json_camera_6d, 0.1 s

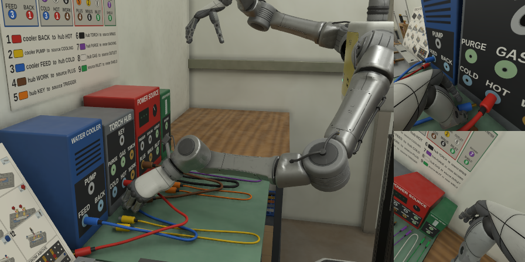R 31 -340 1433, 0 96 27, -97 -6 21, 104, tips 9 -10 133, 25 112 135, 7 113 135, -11 113 131. L -183 203 1082, -43 66 62, 67 -22 71, 10, tips 16 -32 134, 17 -71 136, 7 -47 80, -11 -44 71. Base. Camera 507, 0 -96 -27
{"right": {"position": [0.031, -0.340, 1.433], "rotation": [-0.222, 0.262, -0.939, -0.975, -0.059, 0.214], "gripper": 0.104, "thumb": [0.009, -0.010, 0.133], "index": [0.025, 0.112, 0.135], "middle": [0.007, 0.113, 0.135], "ring": [-0.011, 0.113, 0.131]}, "left": {"position": [-0.183, 0.203, 1.082], "rotation": [-0.603, -0.721, 0.342, 0.669, -0.224, 0.708], "gripper": 0.010, "thumb": [0.016, -0.032, 0.134], "index": [0.017, -0.071, 0.136], "middle": [0.007, -0.047, 0.080], "ring": [-0.011, -0.044, 0.071]}, "base": [0.000, 0.000, 0.000]}

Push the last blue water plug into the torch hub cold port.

{"right": {"position": [0.032, -0.341, 1.432], "rotation": [-0.222, 0.263, -0.939, -0.975, -0.059, 0.214], "gripper": 0.104, "thumb": [0.009, -0.010, 0.133], "index": [0.025, 0.112, 0.135], "middle": [0.007, 0.113, 0.135], "ring": [-0.011, 0.113, 0.131]}, "left": {"position": [-0.183, 0.210, 1.083], "rotation": [-0.603, -0.721, 0.341, 0.667, -0.220, 0.712], "gripper": 0.011, "thumb": [0.015, -0.032, 0.134], "index": [0.017, -0.071, 0.136], "middle": [0.007, -0.047, 0.080], "ring": [-0.011, -0.044, 0.071]}, "base": [0.000, 0.000, -0.001]}
